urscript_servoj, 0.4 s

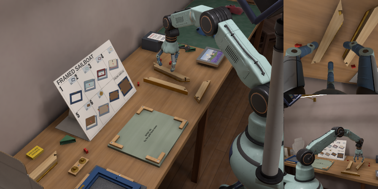R joints 33 51 61 5 60 -109, 538 -355 78, 2 -2 -100, 27 96 -1, 75, tips 0 -46 147, 40 23 147, -40 23 147. Torso joints 280. Base. Camera -85 1095 1021, 39 -71 -59, -88 -48 0
servoj([0.5717, 0.8827, 1.0680, 0.0824, 1.0520, -1.9075])
rq_move(120)
set_thumb([0.000, -0.046, 0.147])
set_index([0.040, 0.023, 0.147])
set_middle([-0.040, 0.023, 0.147])
set_torso([0.280])
set_base([0.000, 0.000, 0.0000])

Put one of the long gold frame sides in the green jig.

servoj([0.5830, 0.9779, 0.9183, 0.0768, 1.1315, -1.9494])
set_index([0.039, 0.023, 0.147])
set_base([0.000, 0.000, 0.0001])
